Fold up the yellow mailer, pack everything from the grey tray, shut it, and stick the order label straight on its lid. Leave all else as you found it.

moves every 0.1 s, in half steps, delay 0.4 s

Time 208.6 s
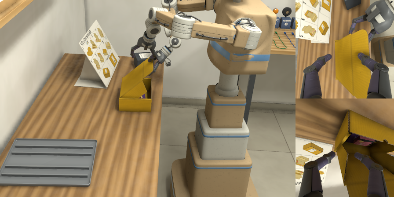C530 R507735737430566472537500407050t500467646i500534646e542659809 L501707715479588543597524499069t500543646i500457647e545637640

R480502550491444506500e576520599
R470516537490440503500e543514549
R463530513491440496500e500510497
R460538493493442492500e464516454
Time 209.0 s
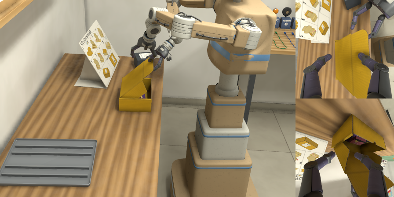C530 R510732742437564457557500418050t500467646i500534646e548657824 L501707715479588543597524499070t500544646i500457647e545637640

R462540487493446492500
R475526477495460494500
R492512464498480496500
R500504460500492500500
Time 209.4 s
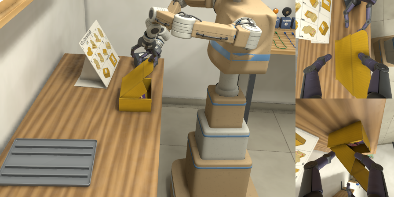C530 R504737748465560428588495453050t500467646i500533646e555660832 L501707716479588542597524499070t500544646i500457647e545637640

R503502462
R503508472
R502516487500502500500
R504514495
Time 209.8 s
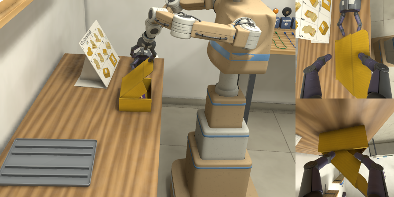C530 R499742743485558420597491476050t500467646i500533646e549664823 L501707715479588542597524499070t500544646i500457647e545637640

R507514498t500498501 Lt500501499
hold
Rt500497502
Rt500496502 L502498497t500501500
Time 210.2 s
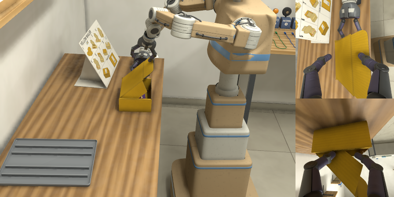C530 R499744738485558420597492476049t500468645i500533646e548666819 L501707716479588542597524499070t500544646i500457647e545637640

R508514499t500495502 L512510497500500497500
R507514500 L524526495499500494500
R507516500t500494502 L526540495500500490500t500501501e498518496
L524546495500500487500
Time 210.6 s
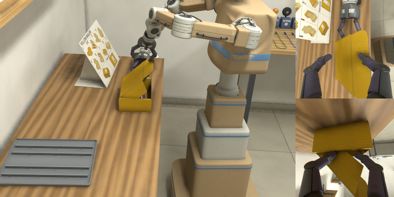C530 R499744738484557420597493476048t500469645i500533646e548667819 L501707716479588542597524499070t500544645i500457647e545637640

Rt500493502i500498500 L517550497499500484500
Rt500493502i500497500 L507556498499500484500t500504501
Ri500496500 L497556498500500490500
Rt500492502 L487554498499500494500t500506501
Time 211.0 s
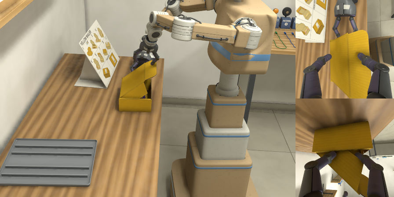C530 R499744738483557419597495476050t500469645i500535647e548667819 L506714715484589542598517500068t500541646i500457647e545641640

R506514502508492489500i500495499 L477548498500500497500
R504512505517480487500t500491502i500495499 L470542497t500502500
R502512507524470488500i500495499 L477528498
R501512508528464489500i500494499 L487510498500500503500t500498500
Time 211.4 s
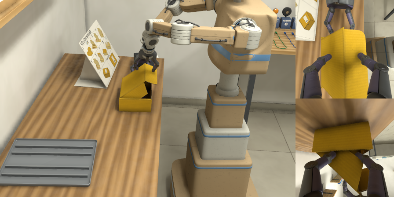C530 R499744738483557419597495476050t500469646i500536647e548667819 L506724715492590542600508500070t500544646i500457647e544646643

R501512508528466489500t500491502 Lt500495500
R502514507524470491500 Lt500494500
R506514505516482492500i500501500 L500506497498500506500t500492500
R508516503t500490502i500503500 L501512498499500512500t500492500
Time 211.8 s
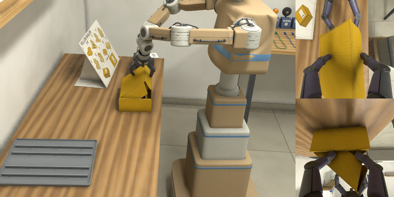C530 R499744739497566425600495492050t500468646i500534647e544663814 L501731715494590542600506499076t500549646i500457647e544651649

Rt500490502 L501516498499500514500t500492500
L501516498501500516500t500492500
Rt500489502 L501512498
L500504497501500506500
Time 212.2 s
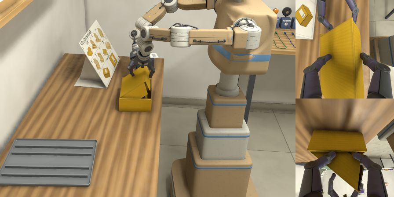C530 R498743740511575435599494509046t500468646i500530646e540658802 L501732715493590542600509499074t500547646i500457647e544652649

Lt500495500
hold
Rt500489502 Lt500496500i500501500
hold
